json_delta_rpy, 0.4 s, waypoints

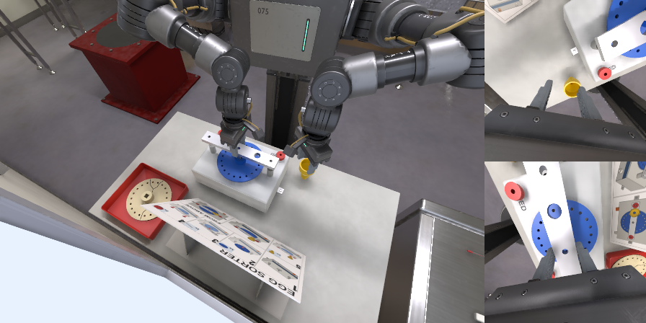R 469 -31 180, 0 0 -100, 99 -11 0, 40. L 461 188 190, 0 0 -100, -74 -68 0, 48. Base. Camera 867 177 787, -49 -24 -84, -36 93 -6

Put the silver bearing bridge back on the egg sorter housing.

{"right": {"position": {"x": -1.1, "y": 0.0, "z": -1.5}, "grip": 0.28}, "left": {"position": {"x": -0.1, "y": -0.2, "z": 0.1}}}
